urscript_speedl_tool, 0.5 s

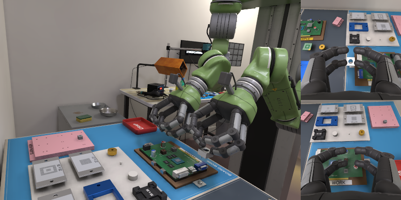R 39 211 533, -61 70 -37, -52 -1 85, 16, tips 18 -17 131, 18 16 130, -18 16 130, -18 -16 130. L 120 186 396, -63 68 -39, -53 0 85, 9, tips 18 13 131, 18 -13 131, -18 -16 132, -18 16 132. Base. Camera 289, 2 23 97, 100 -7 0

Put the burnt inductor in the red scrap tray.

speedl(in_tool([-0.019, -0.032, 0.015, 0.00, 0.00, 0.01]), a=5) # right
rq_move(221) # right
set_thumb([0.000, 0.000, 0.000]) # right
set_index([0.000, 0.000, 0.000]) # right
set_middle([0.000, 0.000, 0.000]) # right
set_ring([0.000, 0.000, 0.000]) # right
speedl(in_tool([0.005, -0.059, -0.009, 0.00, 0.02, -0.01]), a=5) # left
rq_move(237) # left
set_thumb([0.000, 0.000, 0.000]) # left
set_index([0.000, 0.000, 0.000]) # left
set_middle([0.000, 0.000, 0.000]) # left
set_ring([0.000, 0.000, 0.000]) # left
set_base([0.000, 0.000, 0.000])
